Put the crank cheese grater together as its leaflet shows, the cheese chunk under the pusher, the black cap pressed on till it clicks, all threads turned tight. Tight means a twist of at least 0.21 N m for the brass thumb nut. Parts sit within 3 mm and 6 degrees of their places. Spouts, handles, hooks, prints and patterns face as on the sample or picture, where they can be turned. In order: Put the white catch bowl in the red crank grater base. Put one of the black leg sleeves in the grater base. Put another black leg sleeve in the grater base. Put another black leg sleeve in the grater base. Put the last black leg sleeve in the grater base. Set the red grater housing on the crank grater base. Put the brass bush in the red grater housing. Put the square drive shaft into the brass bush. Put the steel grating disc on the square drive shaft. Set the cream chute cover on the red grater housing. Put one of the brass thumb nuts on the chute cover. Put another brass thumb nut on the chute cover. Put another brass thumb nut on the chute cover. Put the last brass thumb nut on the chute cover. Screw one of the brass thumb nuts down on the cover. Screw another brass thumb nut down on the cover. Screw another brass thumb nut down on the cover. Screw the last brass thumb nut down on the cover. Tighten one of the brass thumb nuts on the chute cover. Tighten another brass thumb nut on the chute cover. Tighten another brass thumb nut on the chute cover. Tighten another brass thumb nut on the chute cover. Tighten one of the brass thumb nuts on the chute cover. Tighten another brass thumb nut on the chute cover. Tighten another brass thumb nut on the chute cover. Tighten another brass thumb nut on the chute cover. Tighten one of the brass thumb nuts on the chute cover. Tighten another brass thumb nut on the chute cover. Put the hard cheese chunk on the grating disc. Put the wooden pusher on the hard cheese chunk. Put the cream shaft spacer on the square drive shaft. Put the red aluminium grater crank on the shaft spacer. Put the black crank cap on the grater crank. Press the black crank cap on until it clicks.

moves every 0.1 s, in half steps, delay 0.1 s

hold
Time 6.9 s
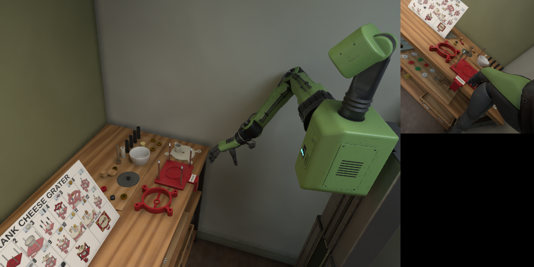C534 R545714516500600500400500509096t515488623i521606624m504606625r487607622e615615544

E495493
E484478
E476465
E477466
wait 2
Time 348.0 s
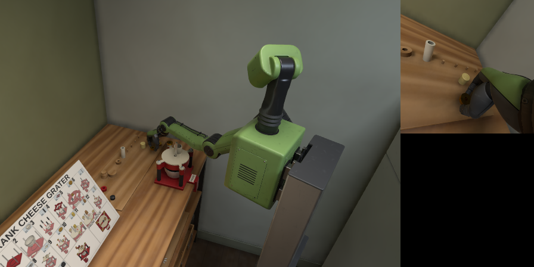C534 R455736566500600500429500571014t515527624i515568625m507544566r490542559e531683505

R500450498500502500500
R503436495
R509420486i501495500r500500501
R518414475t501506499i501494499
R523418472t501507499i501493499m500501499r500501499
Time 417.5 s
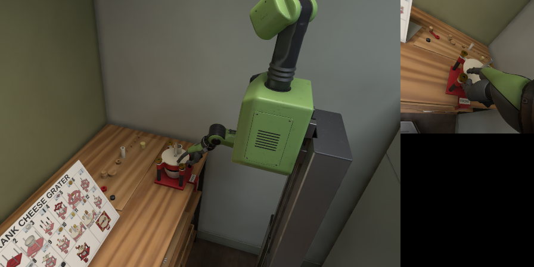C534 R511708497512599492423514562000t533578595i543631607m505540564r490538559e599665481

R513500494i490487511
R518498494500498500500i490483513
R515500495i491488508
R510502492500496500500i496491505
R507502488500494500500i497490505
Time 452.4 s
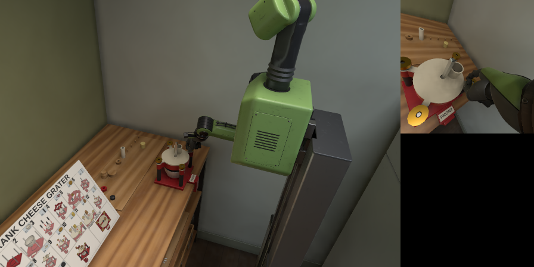C534 R509708521504599487476514596000t533578595i530615619m505540564r490538559e587663499

R505498510500512500500i499496502
R505498508500510500500i500494503
R506500506500510500500i500496502
R509500505500508500500i500496502
R512500503500506500500i499495502
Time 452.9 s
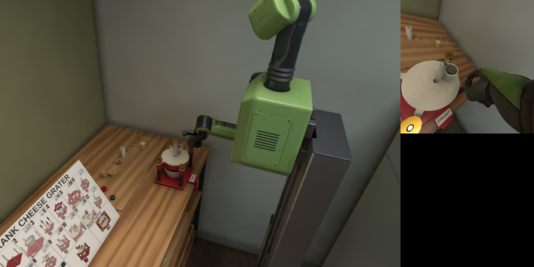C534 R510709523503599486486514598000t533578595i530614619m505540564r490538559e587663500

R512498500500506500500i499495502
R508500498i499494503
R504500498i498494503
Ri498493503
Ri498494502
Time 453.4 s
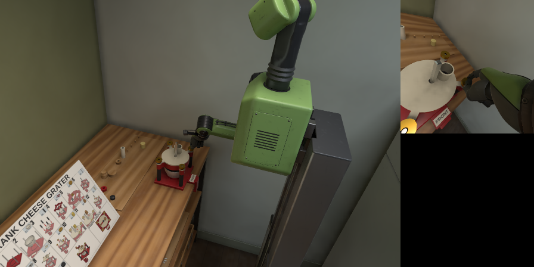C534 R512708524502599487489513598000t533578595i530613621m505540564r490538559e588662500

hold
Ri498493502
Ri498492502
hold
Ri499493503
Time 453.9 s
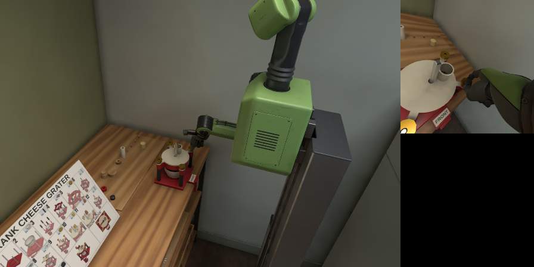C534 R512708524502599487489513598000t533578595i528611621m505540564r490538559e588662500

Ri499492503
hold
R506500494i500492503
R510500492
R514500490
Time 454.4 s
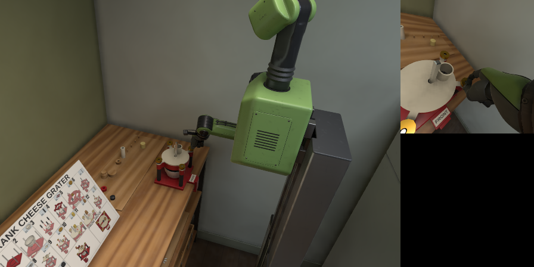C534 R512708524502599487489513598000t533578595i528611621m505540564r490538559e589662500

R513500487500496500500
R511500486500494500500
R509500485500492500500
R507500485500490500500
R505500484500490500500i502494501
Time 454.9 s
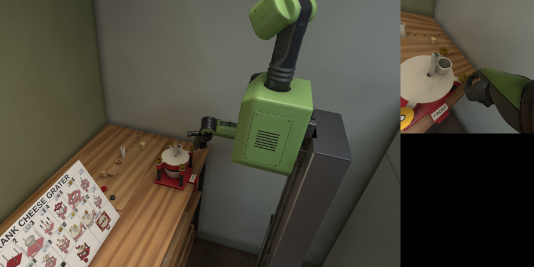C534 R516709521503599487485513598000t533578595i527607623m505540564r490538559e593660500

R502500485500488500500
R501500487500488500500i502498500
R500500488500488500500
R497500489500488500500i500506498
R495500490500490500500i500508498
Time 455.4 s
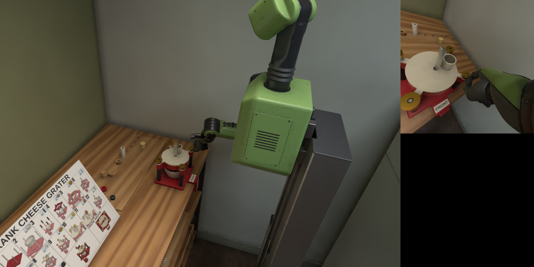C534 R517708518504599487477514596000t533578595i529601624m505540564r490538559e596660499

R493500493500492500500i499504499
R489500495500492500500i500505499
R488500497500492500500i501506498
R487500499
R485500502
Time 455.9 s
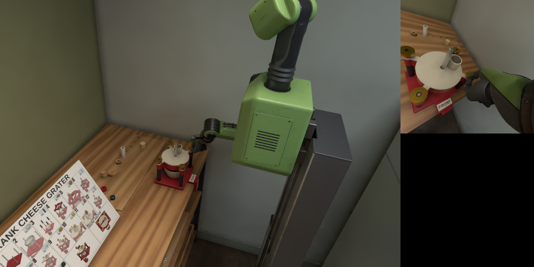C534 R515708517505599487469514594000t533578595i527606623m505540564r490538559e595661498

R482500506i503507497
R481500507i504508497
R482500510500502500500
R485502512500504500500i503510496
R491500515500506500500i501510496
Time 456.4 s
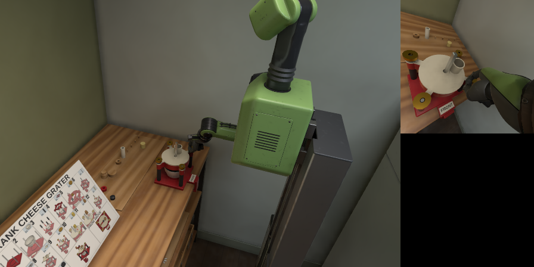C534 R511708518505599487469514594000t533578595i531607622m505540564r490538559e591663497

R493500515500508500500i500509496
R496500514500508500500
R497500512500510500500i498504498
R499498513500510500500i498499501
R500500512500510500500i498499501
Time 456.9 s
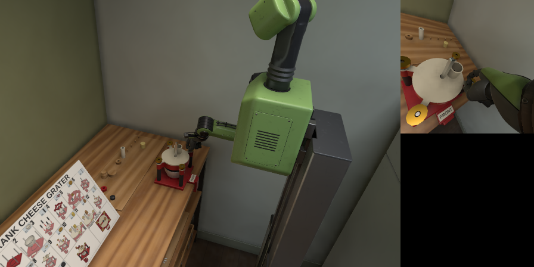C534 R509708521504599487476514596000t533578595i531617618m505540564r490538559e588663499

R504500509500510500500i498494503
R506500509500510500500i499494503
R507500507500510500500i499496502
R510500504500510500500i499496502
R511498502500508500500i498495502
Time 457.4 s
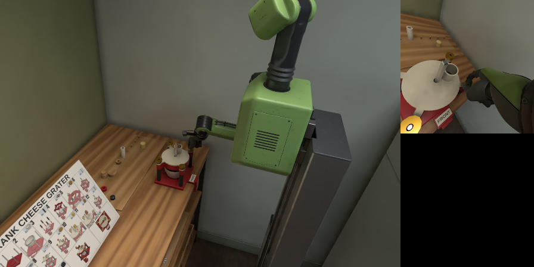C534 R510709523503599487484514598000t533578595i530613620m505540564r490538559e587663500

R514500499500506500500i498494502
Ri497494502
Ri497495502
Ri497494502
Ri498493502
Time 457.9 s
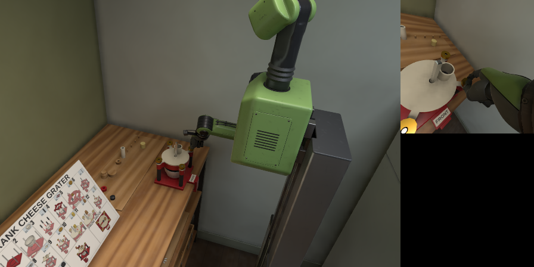C534 R512709524502599487488513598000t533578595i529612620m505540564r490538559e588662500

Ri498493502
hold
R502498497i499493503
hold
Ri499493503
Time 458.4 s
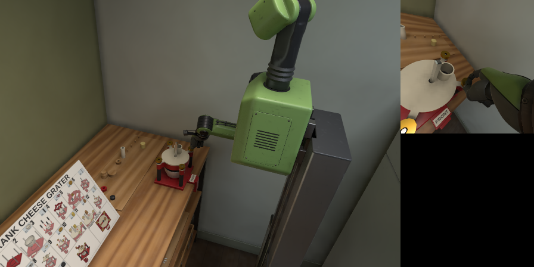C534 R512709524502599487488513598000t533578595i528611621m505540564r490538559e588662500

Ri499492503
R506500494
R512500491
R515500488i499492502
R513498487500498500500i500491502
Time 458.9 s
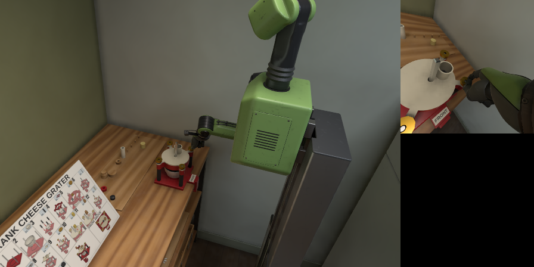C534 R513709523502599487488513598000t533578595i527611621m505540564r490538559e590662500

R511498486500494500500
R509500485500492500500
R507500485500490500500i502493502
R504498486500490500500i502493502
R501498487500488500500i502495501
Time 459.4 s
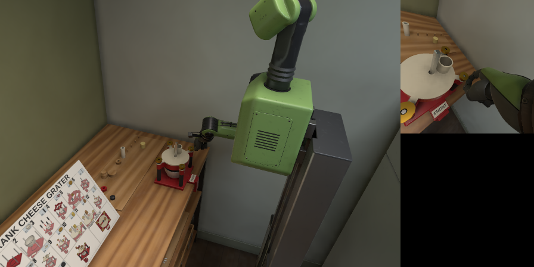C534 R516708520503599487483513598000t533578595i527602623m505540564r490538559e594660500

R499500486500488500500i502499500
R498500487500488500500i502501500
R497500489500488500500i501503500
R495500492500490500500i501504500
R493500493500492500500i501508498
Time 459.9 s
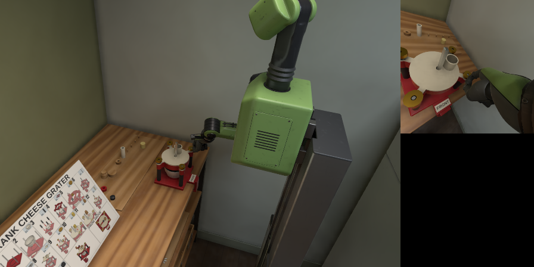C534 R516708518505599487473514595000t533578595i529603624m505540564r490538559e596660499

R490500494500494500500i500504499
R488500497500494500500i500504499
R488500500i500505498
R487500502500496500500
R485500505500498500500
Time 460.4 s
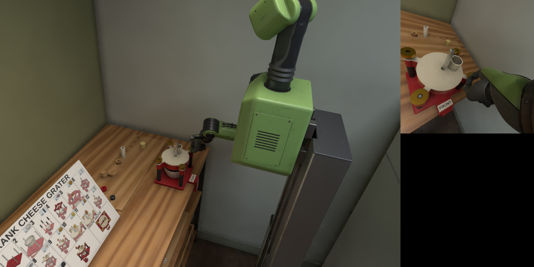C534 R514708517506599487469514594000t533578595i527604623m505540564r490538559e594661498

R484500507i502508497
R485500509500502500500i503510497
R485500512500504500500i503511496
R489500514500506500500
R493500515500508500500i500511496
